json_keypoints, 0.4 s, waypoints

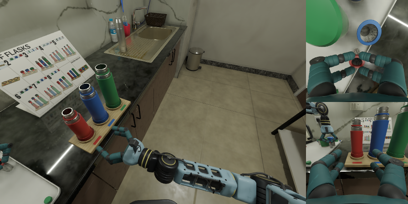R 340 153 937, 43 90 0, 90 -43 0, 69, tips 19 -42 131, 19 43 132, -19 42 131, -19 -43 132. L 278 534 893, 0 0 -100, 100 -4 0, 6, tips 19 11 109, 19 -11 109, -19 -12 109, -19 12 109. Base. Camera 131 -1 1369, 68 -2 -74, -3 -100 0
{"right": {"points": [287.8, 44.9, 936.9, 299.5, 172.3, 937.1, 379.7, 133.9, 937.3], "thumb": [18.6, -42.4, 131.2], "index": [18.6, 42.7, 131.6], "middle": [-18.6, 42.1, 131.4], "ring": [-18.6, -42.7, 131.6]}, "left": {"points": [277.9, 533.6, 1013.3, 291.2, 533.3, 893.3, 265.5, 534.2, 893.2], "thumb": [18.6, 10.6, 108.7], "index": [18.6, -11.3, 108.6], "middle": [-18.6, -11.6, 108.7], "ring": [-18.6, 11.7, 108.7]}, "base": [0.0, 0.0, 0.000]}

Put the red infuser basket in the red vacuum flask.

{"right": {"points": [287.9, 44.5, 936.9, 299.7, 171.9, 937.2, 379.8, 133.5, 937.3], "thumb": [18.6, -43.1, 131.2], "index": [18.6, 42.9, 131.6], "middle": [-18.6, 43.0, 131.6], "ring": [-18.6, -42.9, 131.6]}, "left": {"points": [277.7, 533.0, 1024.1, 288.1, 533.4, 904.2, 268.1, 534.1, 904.1], "thumb": [18.6, 7.8, 107.3], "index": [18.6, -6.6, 106.3], "middle": [-18.6, -7.2, 106.7], "ring": [-18.6, 7.0, 106.6]}, "base": [0.0, 0.2, 0.000]}
